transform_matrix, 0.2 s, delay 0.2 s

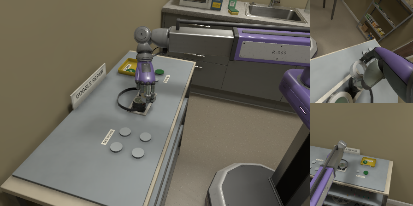R 696 -11 932, 0 -1 -100, -15 99 -1, 52, tips 14 14 122, 24 80 123, 6 81 123, -8 29 64, -17 31 56. Base. Camera 686 752 1467, -2 -80 -60, -100 -2 5
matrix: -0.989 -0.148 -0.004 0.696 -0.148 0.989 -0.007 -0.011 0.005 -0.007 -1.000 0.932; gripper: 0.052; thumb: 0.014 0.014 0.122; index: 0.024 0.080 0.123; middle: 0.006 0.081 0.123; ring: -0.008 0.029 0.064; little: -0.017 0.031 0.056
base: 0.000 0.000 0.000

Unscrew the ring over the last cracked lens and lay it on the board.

matrix: -0.909 0.417 -0.006 0.647 0.417 0.909 0.000 0.003 0.005 -0.002 -1.000 0.901; gripper: 0.037; thumb: 0.016 0.043 0.114; index: 0.021 0.063 0.121; middle: 0.006 0.066 0.120; ring: -0.008 0.028 0.063; little: -0.017 0.031 0.058
